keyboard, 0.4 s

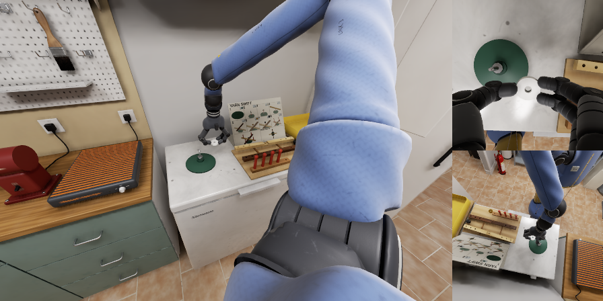R -66 448 706, -4 98 18, 93 -2 36, 32, tips 0 -28 159, 15 25 160, -15 27 160. Base. Head -49 35. Camera 589, 0 58 82, 100 0 0

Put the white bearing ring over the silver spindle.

> a79 f16 s6 k10 q4 l3 x15
